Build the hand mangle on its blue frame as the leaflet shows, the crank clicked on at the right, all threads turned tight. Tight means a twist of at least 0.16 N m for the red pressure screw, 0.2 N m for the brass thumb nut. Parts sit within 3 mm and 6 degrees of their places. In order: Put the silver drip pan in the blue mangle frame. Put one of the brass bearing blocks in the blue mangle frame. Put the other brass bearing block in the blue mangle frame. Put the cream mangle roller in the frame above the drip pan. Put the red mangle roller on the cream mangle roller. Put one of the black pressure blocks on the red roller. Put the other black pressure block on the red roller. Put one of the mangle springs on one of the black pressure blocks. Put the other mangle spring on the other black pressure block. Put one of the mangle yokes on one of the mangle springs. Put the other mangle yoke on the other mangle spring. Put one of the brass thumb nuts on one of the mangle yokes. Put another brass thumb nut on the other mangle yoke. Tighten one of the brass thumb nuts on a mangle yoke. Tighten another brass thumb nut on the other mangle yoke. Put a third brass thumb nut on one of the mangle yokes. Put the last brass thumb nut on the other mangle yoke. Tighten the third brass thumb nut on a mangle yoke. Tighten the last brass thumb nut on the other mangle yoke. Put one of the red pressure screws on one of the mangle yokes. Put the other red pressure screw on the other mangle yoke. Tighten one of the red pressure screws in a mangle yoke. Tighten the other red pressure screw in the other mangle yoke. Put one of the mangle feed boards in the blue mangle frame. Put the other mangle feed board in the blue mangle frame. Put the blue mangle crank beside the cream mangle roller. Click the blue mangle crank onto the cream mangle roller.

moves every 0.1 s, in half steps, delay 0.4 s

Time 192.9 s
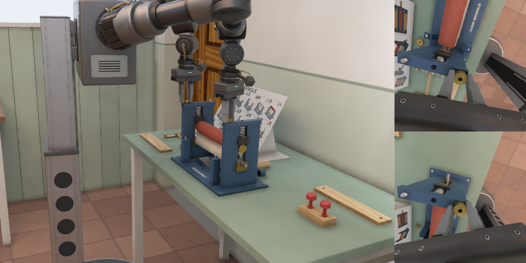C515 R527584587500600500418500442026e521491532 L491584659500600500403500478024e490477709

R499500498499616503500 L500500500500614500500
R499500498499616503500 L500500500500614500500
R499500498499616503500 L500500500500616500500e492484490
R499500498501608502510 L500500500500610500510
R499500498500570500508 L500500500500570500500
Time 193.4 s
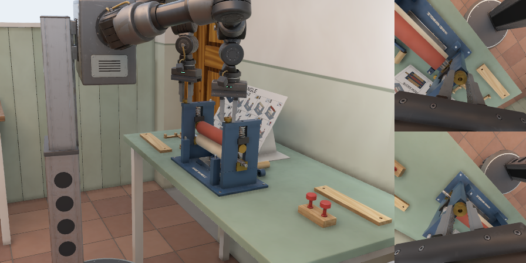C515 R527584587500600500409500542026e521490532 L491584659500600500432500574024e488473706

R499498498500528500500 L500500500500528500500
hold
hold
hold
hold
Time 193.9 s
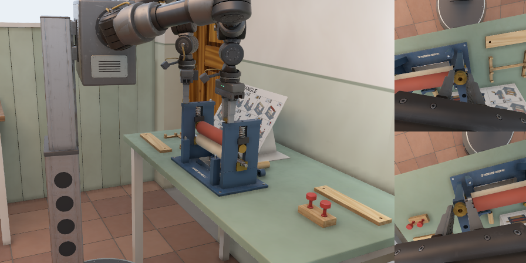C515 R527584587500600500462500592034e521491532 L491584659500600500500500600034e487471704

hold
R500500500500452500500e500496500 L500500500500454500500
R500500500500406500500 L500500500500406500500
R501500502500386500500e501496502 L500500500500384500500e506512511
R499500503500386500500 L501500502500384500500
R500500500500384500500 L501500502500386500500
R500500500500384500500e500498500 L500500500500386500500e506512511
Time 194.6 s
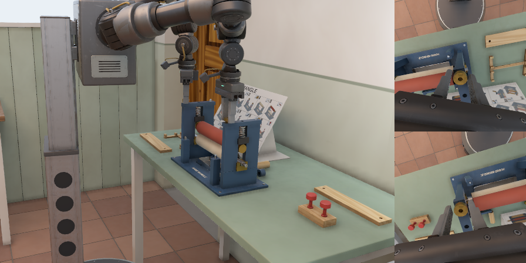C515 R527584587500600500442500581034e521491532 L491584659500600500478500598034e488472705

R500500500499384498500 L498500501500384500500
R498500501499384498500 L498500501500384500500
R498500501500384500500e500498500 L500500500499384498500
R500500500500386500500 L500500500499384498500
R500498500500386500500 L500500500500384500500e504510505
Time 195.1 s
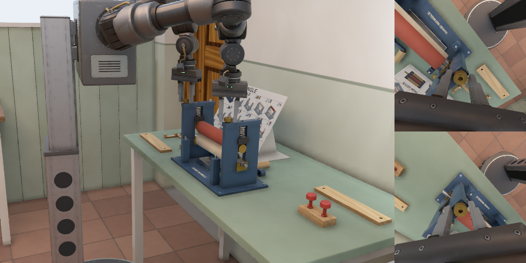C515 R527584587499600500401499490034e521490532 L492584659500600500404500529034e489476708

R500500500500384500500 L498500501501384502500
R500500500502384499500e499496503 L499500498500386500500
R500500500502384499500 L500500500500384500500
R500498500501384497500 L500500500500384500500
R498500501499386498500 L498500501500386500500e504510505
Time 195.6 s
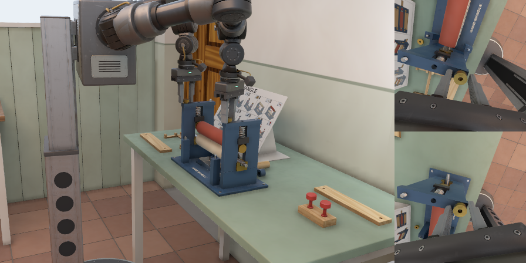C515 R527584587499600499460499409034e521490532 L492584659500600500428500431034e490479710

R498500501500386500500 L498500501500386500500
R500500500500384500500e500498500 L501500502500386500500
R500500500500384500500 L500500500500384500500
R501498502500384500500e501498502 L500500500500384500500
R500500500500384500500 L500500500500384500500
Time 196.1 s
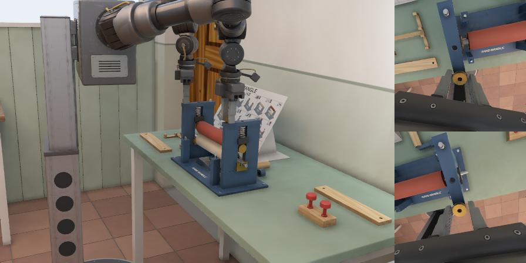C515 R527584587500600500568500427034e521490532 L491584659500600500535500406034e492483712

R500500500502384499500e497496499 L498500501500384500500e503510503
R498500501502384499500 L498500501501384502500
R500498500499384498500 L500500500501384502500
R499500498499386498500e499498504 L500500500500386500500
R500500500500394500479 L500500500500394500478
